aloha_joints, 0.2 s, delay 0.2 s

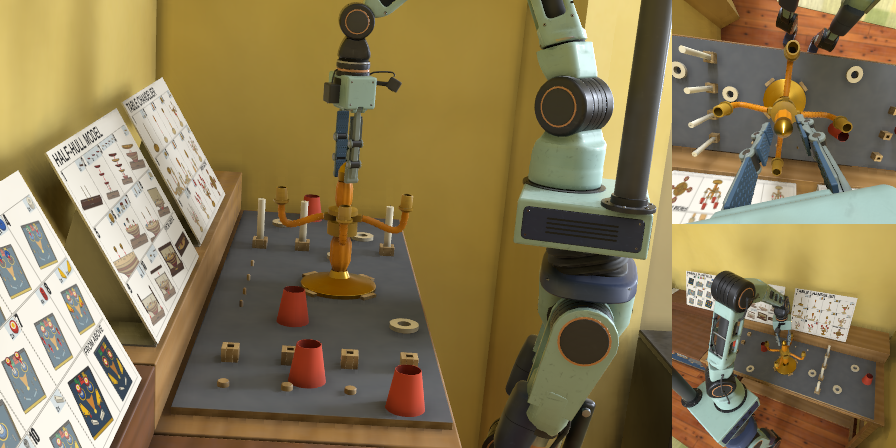R joints 30 19 37 118 -16 47 -21, 440 13 1053, 1 -1 -100, -61 79 -1, 42. Torso joints 439. Base. Camera 8 1759 1418, 24 -94 -26, -96 -26 6
[0.517, 0.335, 0.642, 2.057, -0.286, 0.828, -0.364, 0.31, 0.439, 0.000, 0.000, 0.000]

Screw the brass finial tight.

[0.685, 0.389, 0.846, 2.056, -0.392, 0.855, -1.133, 0.31, 0.439, 0.000, 0.000, 0.000]
